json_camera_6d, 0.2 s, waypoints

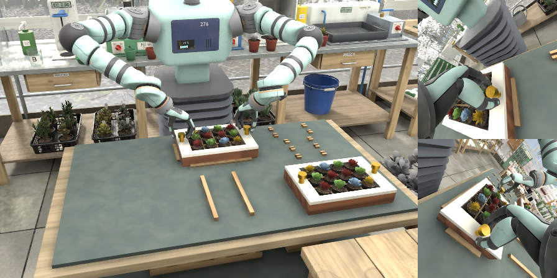R -95 -15 1279, -1 87 49, 99 -8 15, 31, tips 12 17 104, 18 61 105, 3 61 105. L 132 -41 1321, 2 87 49, 73 33 -60, 31, tips 13 -17 105, 18 -61 106, 3 -61 105. Base. Camera 699, 0 -87 -49
{"right": {"position": [-0.095, -0.015, 1.279], "rotation": [-0.171, -0.482, 0.859, 0.985, -0.078, 0.152], "gripper": 0.031, "thumb": [0.012, 0.017, 0.104], "index": [0.018, 0.061, 0.105], "middle": [0.003, 0.061, 0.105]}, "left": {"position": [0.132, -0.041, 1.321], "rotation": [0.685, -0.370, 0.627, 0.728, 0.328, -0.602], "gripper": 0.031, "thumb": [0.013, -0.017, 0.105], "index": [0.018, -0.061, 0.106], "middle": [0.003, -0.061, 0.105]}, "base": [0.000, 0.000, 0.000]}

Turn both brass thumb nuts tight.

{"right": {"position": [-0.095, -0.016, 1.280], "rotation": [-0.600, -0.396, 0.695, 0.800, -0.298, 0.521], "gripper": 0.031, "thumb": [0.012, 0.017, 0.104], "index": [0.018, 0.061, 0.105], "middle": [0.003, 0.061, 0.105]}, "left": {"position": [0.133, -0.041, 1.321], "rotation": [0.289, -0.477, 0.830, 0.957, 0.138, -0.253], "gripper": 0.031, "thumb": [0.013, -0.017, 0.105], "index": [0.018, -0.061, 0.106], "middle": [0.003, -0.061, 0.105]}, "base": [0.000, 0.000, 0.000]}
